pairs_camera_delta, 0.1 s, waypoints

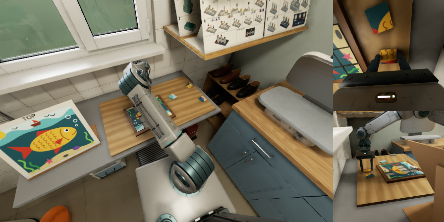R -158 -154 962, 0 61 79, -44 -71 55, 50. Camera 1536, 0 -61 -79

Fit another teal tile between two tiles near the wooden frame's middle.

position x=+0 y=+0 z=+0 grip=-9
